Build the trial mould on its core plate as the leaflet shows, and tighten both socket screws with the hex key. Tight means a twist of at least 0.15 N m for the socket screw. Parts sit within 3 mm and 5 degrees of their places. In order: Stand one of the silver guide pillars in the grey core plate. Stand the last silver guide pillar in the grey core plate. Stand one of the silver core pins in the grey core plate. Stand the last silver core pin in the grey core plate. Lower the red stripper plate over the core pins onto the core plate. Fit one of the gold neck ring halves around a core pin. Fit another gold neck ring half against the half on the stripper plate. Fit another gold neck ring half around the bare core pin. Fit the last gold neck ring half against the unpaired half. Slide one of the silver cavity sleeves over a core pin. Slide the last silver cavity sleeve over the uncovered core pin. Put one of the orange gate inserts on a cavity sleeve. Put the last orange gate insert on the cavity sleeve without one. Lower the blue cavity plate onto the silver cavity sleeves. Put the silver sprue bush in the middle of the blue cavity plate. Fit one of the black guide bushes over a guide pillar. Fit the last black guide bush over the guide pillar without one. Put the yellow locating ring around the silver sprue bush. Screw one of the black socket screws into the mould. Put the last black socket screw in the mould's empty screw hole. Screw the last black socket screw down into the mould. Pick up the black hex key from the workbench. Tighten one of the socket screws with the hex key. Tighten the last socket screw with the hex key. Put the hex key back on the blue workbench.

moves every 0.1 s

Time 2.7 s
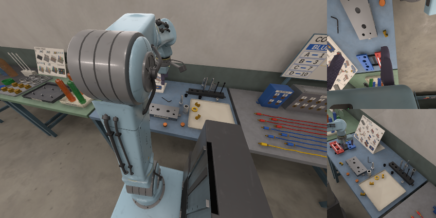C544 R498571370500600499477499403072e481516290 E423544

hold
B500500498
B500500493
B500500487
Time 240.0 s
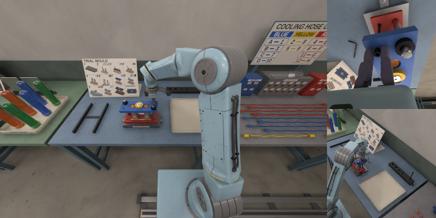C547 R484614368501600500500500400015e530530310 E500547

hold
hold
R496499501501501501500
R493499500
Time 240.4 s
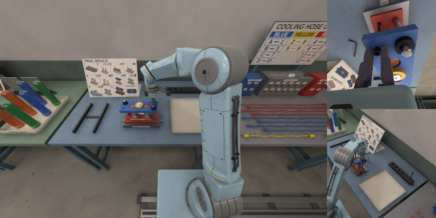C547 R483614368500600500499500400015e530529310 E500547

R494500498
R498500496
R507500497
R514501499
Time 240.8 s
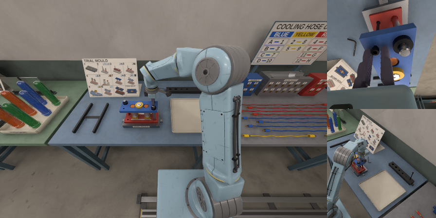C547 R484614367500600501499501400016e530529309 E500547

R512501503
R503500507
R493500506
R486500504
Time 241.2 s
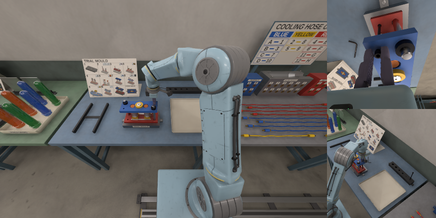C547 R484614369500600500499500400015e531529310 E500547

R488500501
R496500496
R507500496
R514500498
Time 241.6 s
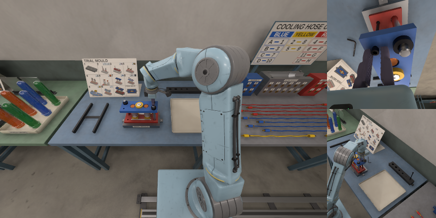C547 R484614367500600501499501400016e530529309 E500547

R512501503
R503501507
R493501507
R486500505
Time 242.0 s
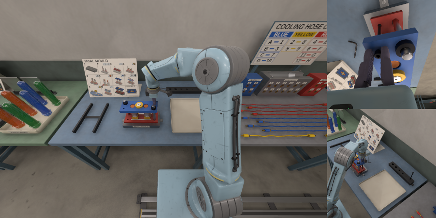C547 R484615369500600499499499400015e530529310 E500547

R489500500
R496500496
R507500496
R513500498
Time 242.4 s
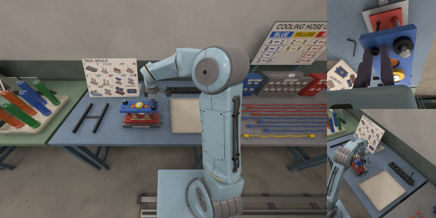C547 R484615367500600501499501400016e530529309 E500547

R511500503
R503500507
R493500506
R487500505
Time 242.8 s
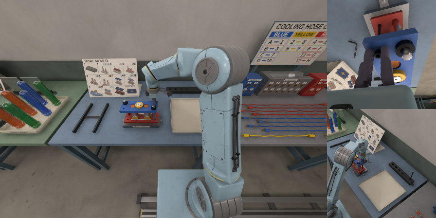C547 R484615369500600500499500400015e530529310 E500547

R489500501
R496500496
R506500496
R513500498
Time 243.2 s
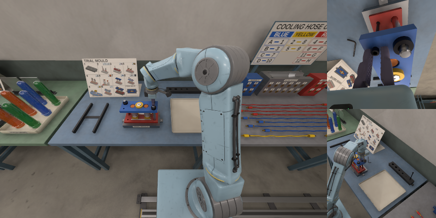C547 R484615367500600501499501400016e530529309 E500547

R511500503
R503500507
R493500506
R487500504
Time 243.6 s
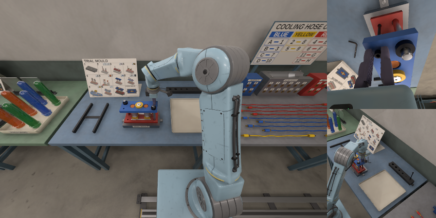C547 R484615369500600500499500400015e530529310 E500547

R489500501
R496500496
R506500496
R513500498
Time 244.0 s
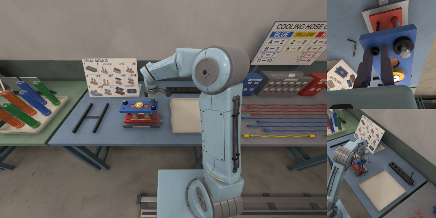C547 R484615367500600501499501400016e530529309 E500547

R511500503
R503500507
R493500506
R486500505
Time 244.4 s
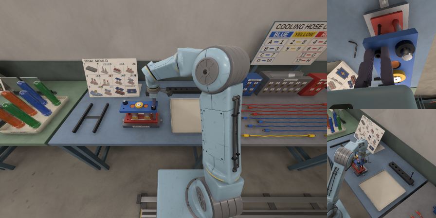C547 R484615369500600500499500400015e530529310 E500547

R488500501
R496500496
R507500495
R513500498
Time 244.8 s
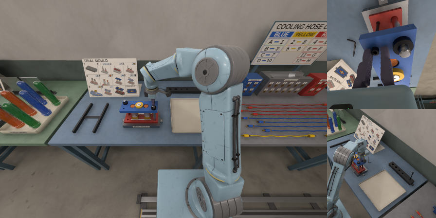C547 R484615367500600501499501400016e530529309 E500547

R511500504
R503500507
R493500506
R487500505
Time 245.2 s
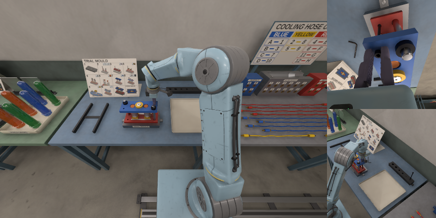C547 R484615369500600499499499400015e530529310 E500547

R488500503
R496500501
R503500500
R507500500
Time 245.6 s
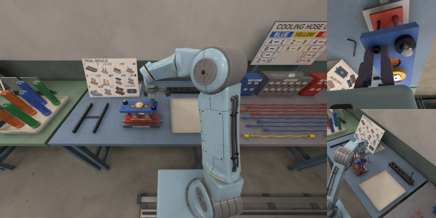C547 R483615368500600500499500400015e530530310 E500547

hold
R502500501
hold
hold
R496500500
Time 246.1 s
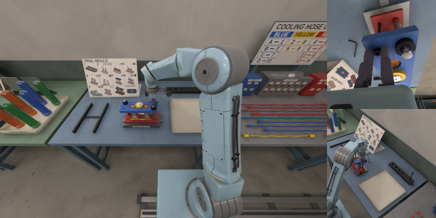C547 R484615368500600500499500400015e530529310 E500547

R493500500500499500500
R494500498
R499500496
R508500496
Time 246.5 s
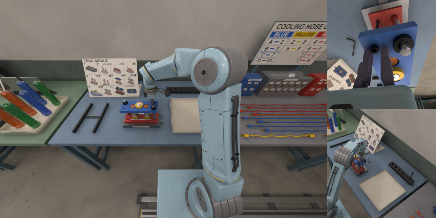C547 R482615367499600501500501400016e530529309 E500547

R514500499
R511500503
R503500507
R493500506
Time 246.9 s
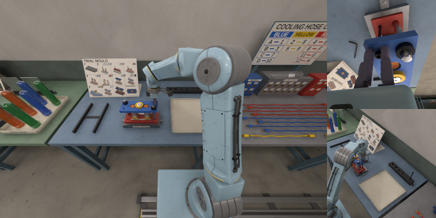C547 R485615369500600500500500400015e531529310 E500547

R487500504
R489500500
R497500496
R507500495500500500500
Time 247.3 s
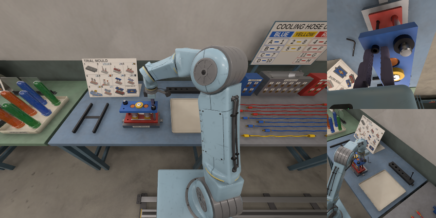C547 R483615367500600500500500400016e530529310 E500547

R513500498
R510500503
R503500507
R493500506
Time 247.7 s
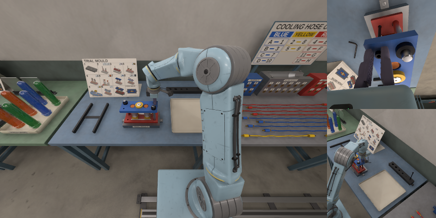C547 R485615369500600499500499400015e531529310 E500547

R487500504
R489500500
R496500496
R507500495
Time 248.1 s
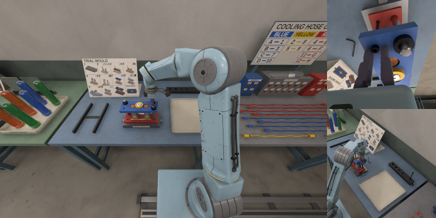C547 R482615367500600500500500400016e529530310 E500547

R513500498
R511500501
R504499502
R497500502
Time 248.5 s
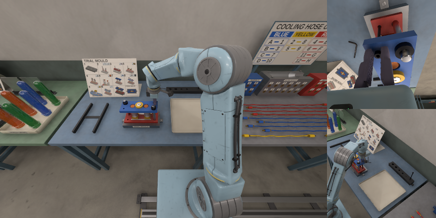C547 R486615368500600500500500400015e531529309 E500547

R494500501
R495500500
hold
hold
hold
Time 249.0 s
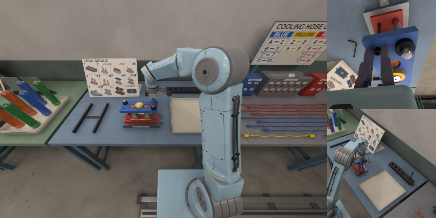C547 R484615368500600500500500400015e530529310 E500547

R500500500500500500507
hold
hold
hold
R500499499
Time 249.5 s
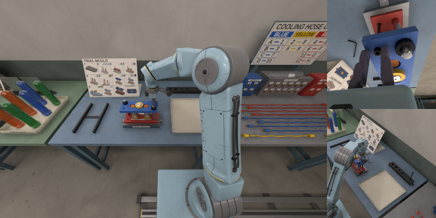C547 R484615368500600500500500400022e530529310 E500547

R500497498
R500491498
R502482500
R512480509502497498500
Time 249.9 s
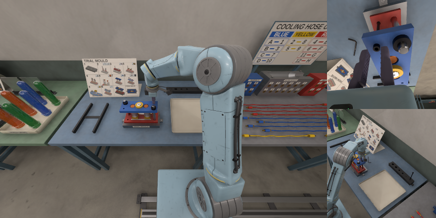C547 R484610368500600500500500400022e531528308 E500547

R527484522504493496500
R541491533506490493506
R547494538507489492500
R550496541507488491500
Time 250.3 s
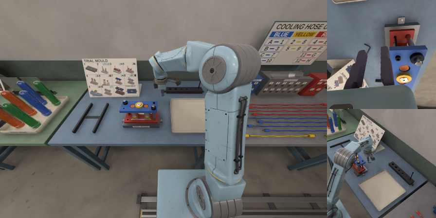C547 R500605380508599509514507401028e535528309 E500547

R551497541507487490500
R550498540506488490500
R550499540506488490500
R551500541506488490500
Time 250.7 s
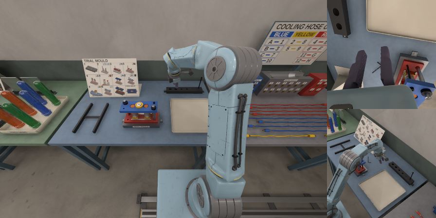C547 R523604398520596520534513407028e540531314 E500547

R549500539505489489500
R550500540505489488500
R549502540505488488500
R549502540505489488500
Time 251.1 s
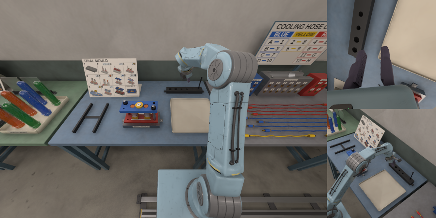C547 R545605416532590531552511415028e546537322 E500547

R550503541504489488500
R550505541504489488500
R549507540504490488500
R542510534503491489500
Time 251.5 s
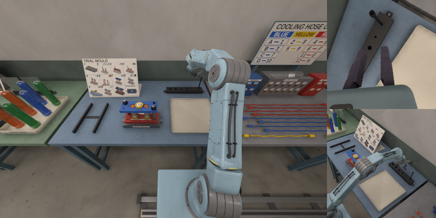C547 R567607433541581541566505425028e552547332 E500547

R529513524502494492500
R517510514502496495500e508513511
R506506506501498498500e505506504
R500501501e501501501
